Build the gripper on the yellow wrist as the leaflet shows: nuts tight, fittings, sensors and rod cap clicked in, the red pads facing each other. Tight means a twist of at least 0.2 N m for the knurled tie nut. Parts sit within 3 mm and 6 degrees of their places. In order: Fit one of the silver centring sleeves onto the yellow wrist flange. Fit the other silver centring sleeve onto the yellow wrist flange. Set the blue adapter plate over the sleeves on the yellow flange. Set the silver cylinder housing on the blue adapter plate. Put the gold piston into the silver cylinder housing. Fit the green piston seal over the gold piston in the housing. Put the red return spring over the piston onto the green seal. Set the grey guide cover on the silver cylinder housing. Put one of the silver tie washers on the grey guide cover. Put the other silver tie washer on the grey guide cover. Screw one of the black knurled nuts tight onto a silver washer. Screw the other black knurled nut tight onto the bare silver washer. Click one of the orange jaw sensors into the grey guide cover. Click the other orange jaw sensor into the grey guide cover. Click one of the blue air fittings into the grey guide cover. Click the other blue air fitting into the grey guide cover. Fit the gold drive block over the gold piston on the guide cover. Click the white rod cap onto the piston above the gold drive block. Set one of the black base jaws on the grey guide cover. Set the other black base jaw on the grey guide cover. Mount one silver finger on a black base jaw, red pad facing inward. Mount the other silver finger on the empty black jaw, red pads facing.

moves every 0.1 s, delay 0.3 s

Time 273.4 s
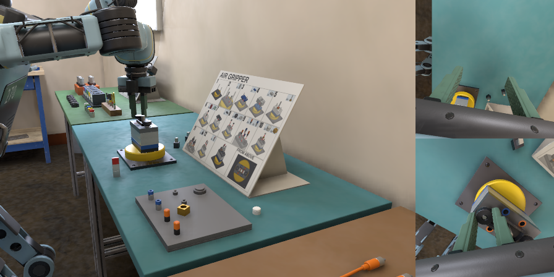C516 R442566535500600500597500476025e450500459 L422524604500600500590500544068e357499631

R500500500500509500500
R500500500500505500500
hold
hold
R500500500500507500500e499496501
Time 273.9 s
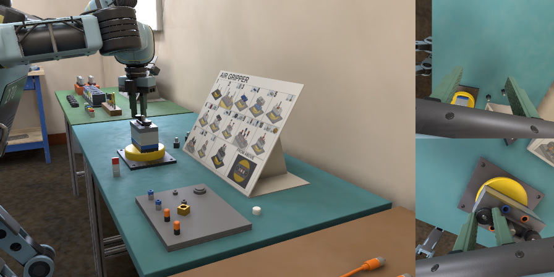C516 R442566535500600500592500461025e450500459 L422524604500600500590500544068e357499631

R500500500500513500500
R500500500500512500500
R501500500500509500500
R501500500500505500500
hold
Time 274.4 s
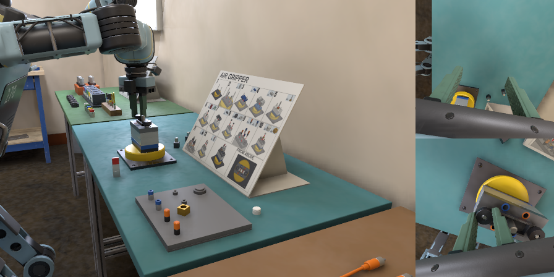C516 R442566535500600500588500452025e450498459 L422524604500600500590500544068e357498631

hold
R500500500500507500500
R500500500500513500500
R500500500500512500500
R501500500500509500500
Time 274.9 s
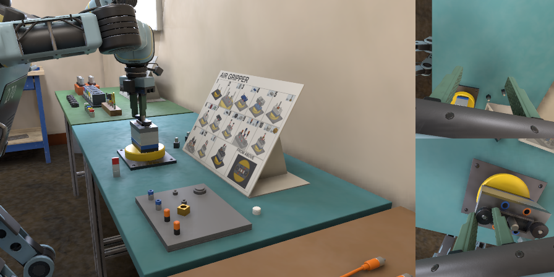C516 R442566535500600500584500445024e450498459 L422524604500600500590500544068e357498631

R501500500500506500500
hold
hold
R500500500500513500500
R500500500500526500500e499494501
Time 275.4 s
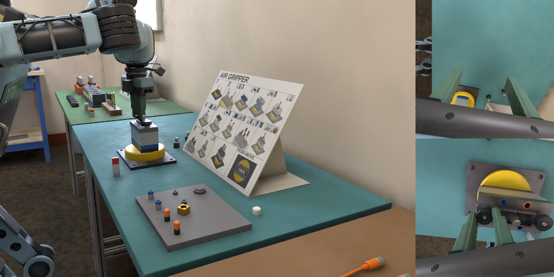C516 R442566535500600500573500431025e450498459 L422524604500600500590500544068e357498631

R500500500500530500500
R500500499499529500500
R500500499500524500500
R501500500500517500500
R501500500500512500500
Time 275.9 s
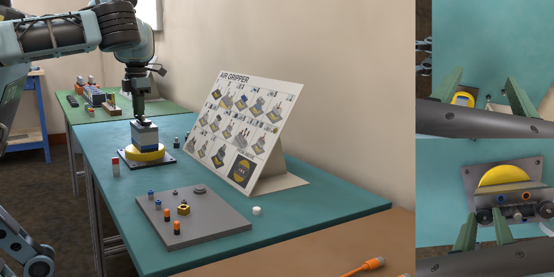C516 R442566535500600500549500413026e449497459 L422524604500600500590500544068e357499631

R501500499500508500500
hold
hold
R500500499499501500515
R500500499499501500508
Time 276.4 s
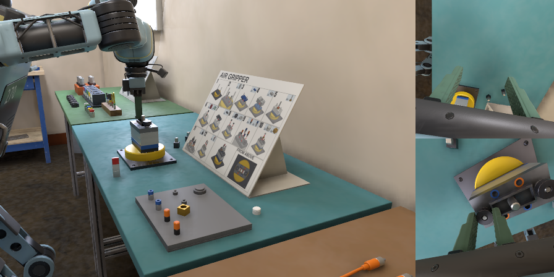C516 R442566535500600500521500402025e449497459 L422524604500600500590500544068e357499631

hold
hold
hold
hold
R500498500
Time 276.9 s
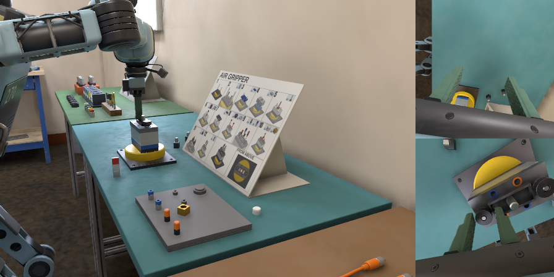C516 R442566535499600499519499402032e449497459 L422524604500600500590500544068e357499631

R500490500
R501481499e498486497
R503473491
R506470480501501500500
R510483465
R514496453500501500500
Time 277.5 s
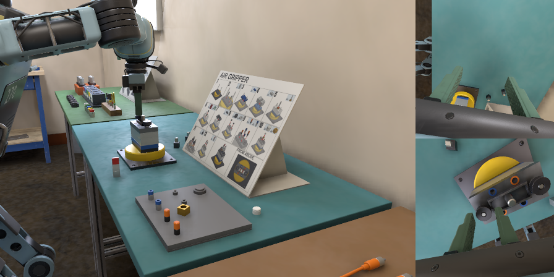C516 R442562534500600499519499402032e449494459 L423524604500600500590500544068e357498631

R516505449500502500500e508499450
R517506449500502500500e505500450
R516506449499502500500e501500452
R515506449499502500500
R517505449500502500500
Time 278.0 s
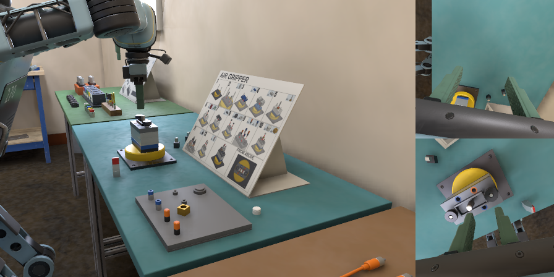C516 R449555515500600500517500401032e453489438 L423524604500600500590500544068e357498631

R516511448499502501500
R516506449500502500500
R515506449500502500500e486504454
R516506448499502500500
R516505449499502500500
